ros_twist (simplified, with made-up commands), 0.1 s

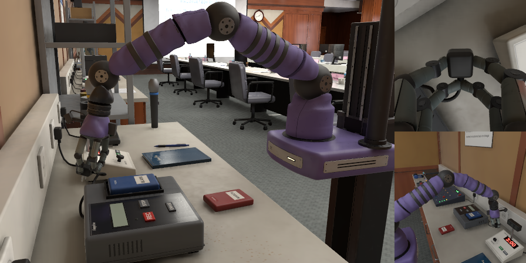R 736 0 71, 19 -1 -98, -41 -91 -7, 28, tips 18 -22 146, 18 23 146, -18 6 141, -18 -6 142. Camera 737 956 399, -29 -93 -24, -95 30 0

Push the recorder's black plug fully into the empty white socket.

twist: {linear: {x: 0.025, y: 0.025, z: 0.024}, angular: {x: -0.25, y: -0.95, z: 0.58}}
gripper: {position: 0.013}
thumb: {thumb_x: 0.000, thumb_y: 0.000, thumb_z: 0.000}
index: {index_x: 0.000, index_y: 0.000, index_z: 0.000}
middle: {middle_x: 0.000, middle_y: 0.000, middle_z: 0.000}
ring: {ring_x: 0.000, ring_y: 0.000, ring_z: 0.000}
